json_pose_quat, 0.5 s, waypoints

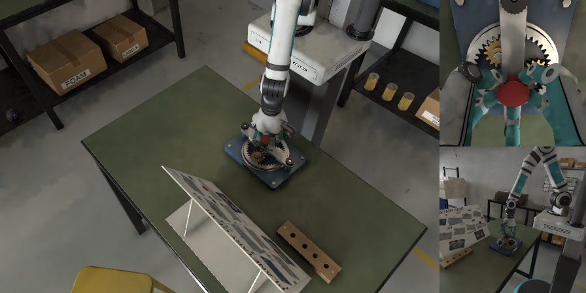R 354 185 949, 1 0 -100, 60 -80 0, 34, tips 0 -25 145, 24 -8 145, 15 21 145, -15 21 145, -24 -8 145. Base. Camera 901 598 1839, -38 -45 -81, -74 67 -3
{"arm": {"position": [0.354, 0.185, 0.949], "rotation": [0.001, 0.949, 0.316, 0.003], "gripper": 0.034, "thumb": [0.000, -0.025, 0.145], "index": [0.024, -0.008, 0.145], "middle": [0.015, 0.021, 0.145], "ring": [-0.015, 0.021, 0.145], "little": [-0.024, -0.008, 0.145]}, "base": [0.000, 0.000, 0.000]}

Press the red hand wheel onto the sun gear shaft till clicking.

{"arm": {"position": [0.354, 0.185, 0.939], "rotation": [0.001, 0.948, 0.318, -0.002], "gripper": 0.020, "thumb": [0.000, 0.002, 0.127], "index": [-0.013, 0.004, 0.117], "middle": [-0.007, -0.012, 0.117], "ring": [0.008, -0.011, 0.117], "little": [0.012, 0.004, 0.117]}}
